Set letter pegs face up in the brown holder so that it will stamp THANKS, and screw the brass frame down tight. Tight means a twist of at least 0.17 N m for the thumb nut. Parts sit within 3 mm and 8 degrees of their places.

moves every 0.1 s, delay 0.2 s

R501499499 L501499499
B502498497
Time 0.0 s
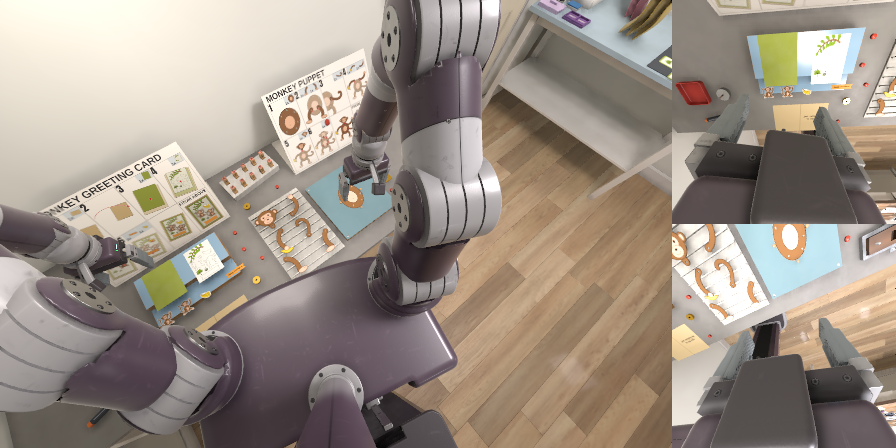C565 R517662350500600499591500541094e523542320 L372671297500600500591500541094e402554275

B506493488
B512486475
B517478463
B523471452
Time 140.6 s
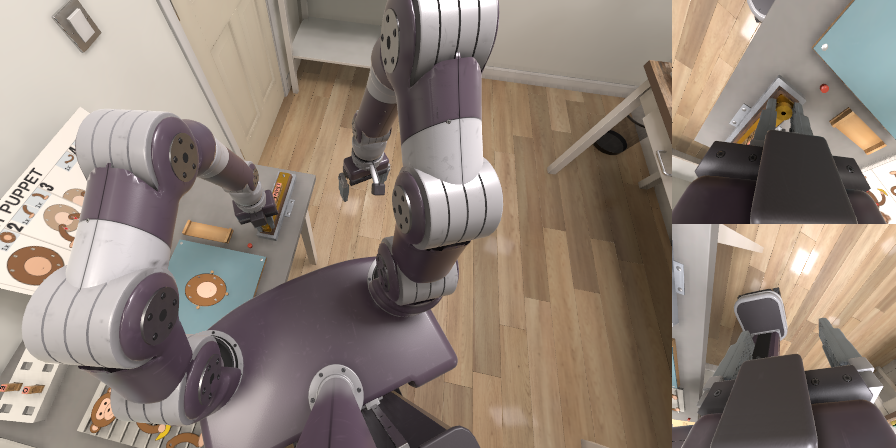C565 R516663350500600499591500541094e523543320 L450680333501600499403501474023e448561299

hold
L500500499500477500510
L500500499500454501500
L500500499499444501500
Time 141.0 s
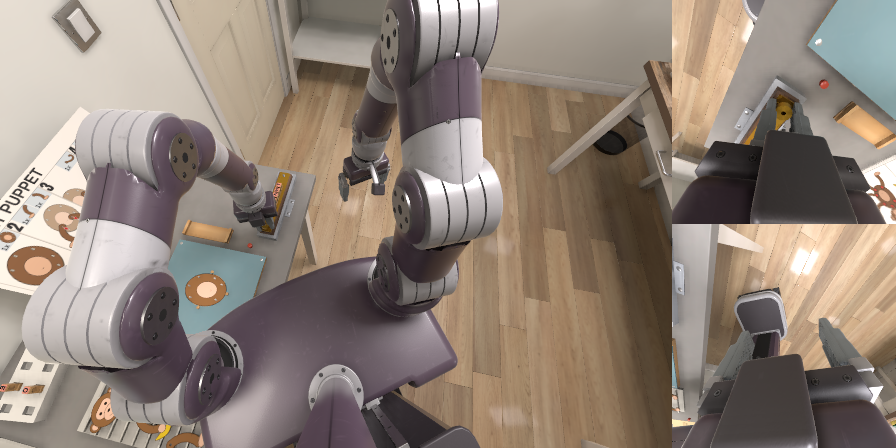C565 R517663350500600499591500541094e523543320 L450680333501600499402501479023e448561300

L499500499499444501500
L499500499500445501500
L500500499500445501500
L500499499499445501500
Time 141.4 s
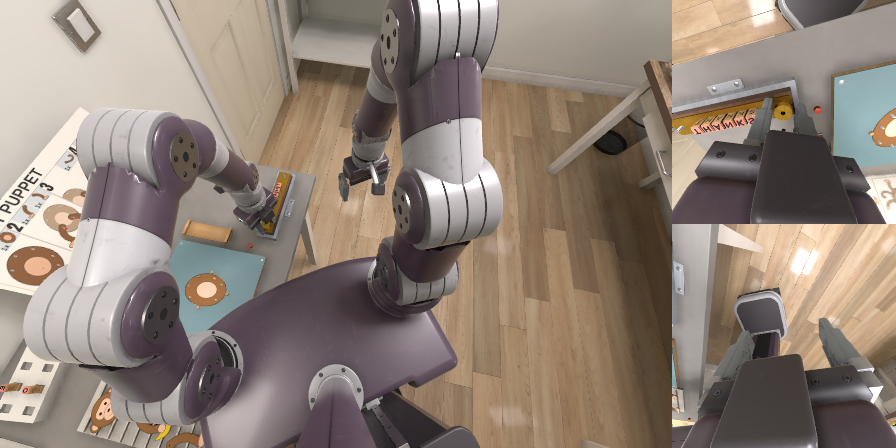C565 R516663350500600499591500541094e523543320 L450680333501600498443499418033e448561300

L500499499499445501500
L500499499500445501500
L500500499500445501500
L500499499499445500500
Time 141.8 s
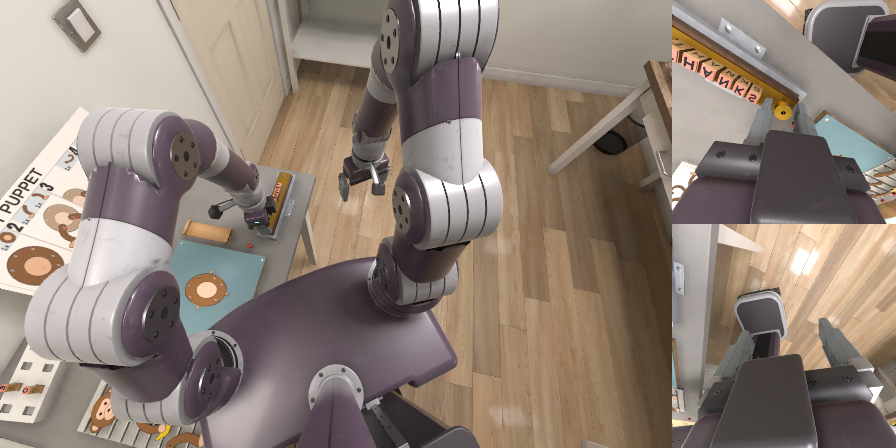C565 R517663350500600499591500541094e523543320 L450680333501600498521498402033e448561300

L500499499499445500500
L499500499499445501500
L499500499499445501500
L500499499500445501500
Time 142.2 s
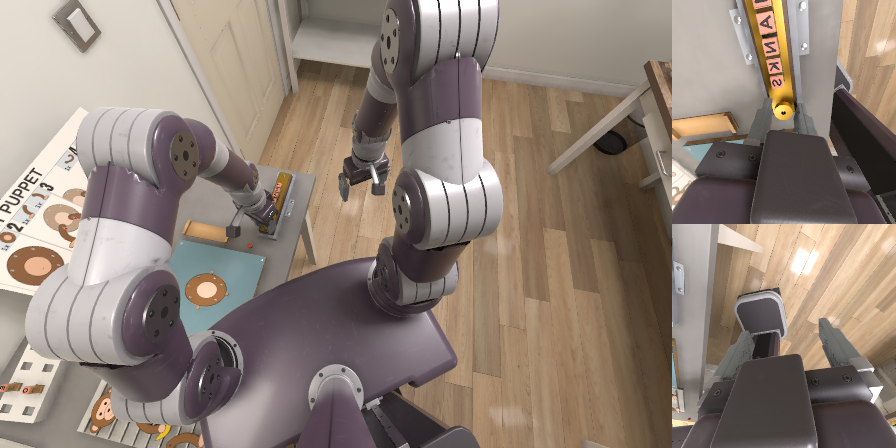C565 R517663350500600499591500541094e523543320 L450680333501600498591498458033e448561300

L500499499500445501500
L500499499499445501500
L500499498499445501500
L500499499500445501500
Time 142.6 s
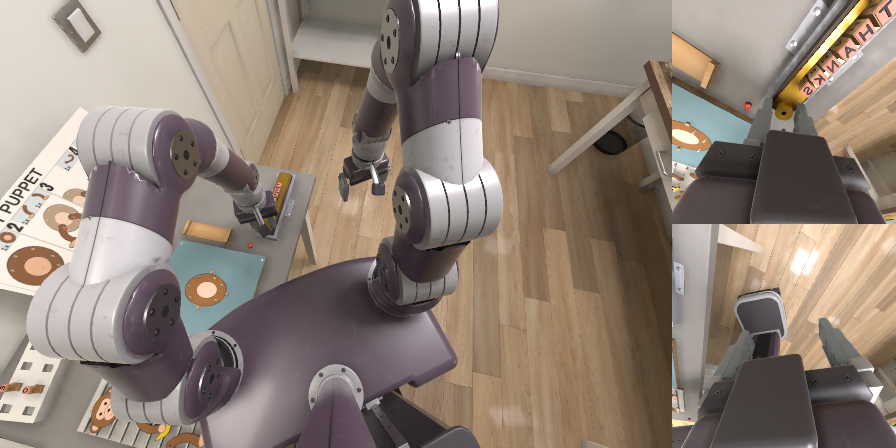C565 R517663350500600499591500541094e523543320 L450681333501600498593500538033e448561300

L500499499500445501500
L500500499499445500500
L500500499499445500500
L500499499499445501500
